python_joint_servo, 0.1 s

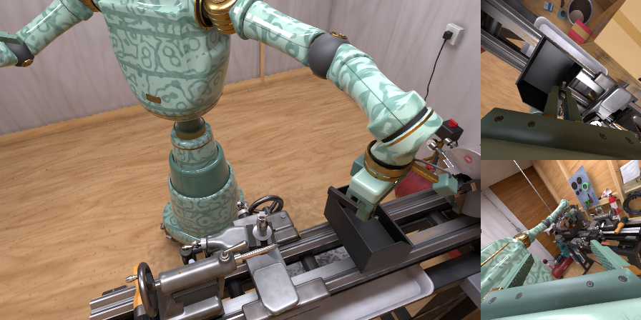R joints 54 39 -30 95 -72 91 -61, 438 -112 313, -21 98 -7, 91 17 -38, 110. L joints 62 75 -40 51 116 -126 -97, 371 698 132, 0 -1 -100, 93 -38 0, 11. Torso joints 448. Camera 764 664 625, -61 -35 -72, -45 89 -5
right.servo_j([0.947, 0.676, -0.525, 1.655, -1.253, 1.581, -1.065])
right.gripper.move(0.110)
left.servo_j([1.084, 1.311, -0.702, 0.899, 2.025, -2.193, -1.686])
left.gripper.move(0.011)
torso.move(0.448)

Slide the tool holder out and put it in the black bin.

left.servo_j([1.067, 1.322, -0.669, 0.839, 1.985, -2.170, -1.947])
left.gripper.move(0.000)
